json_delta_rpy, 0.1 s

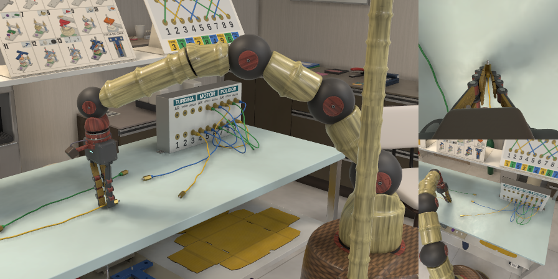R 624 389 845, -1 -9 -100, -99 16 0, 13. Base. Camera -499 1280 1467, 62 -73 -30, -76 -65 0

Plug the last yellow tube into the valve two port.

{"arm": {"position": {"x": 1.6, "y": -8.3, "z": 7.3}, "rotation": {"roll": -0.1, "pitch": 0.1, "yaw": 1.5}, "grip": 0.00}}
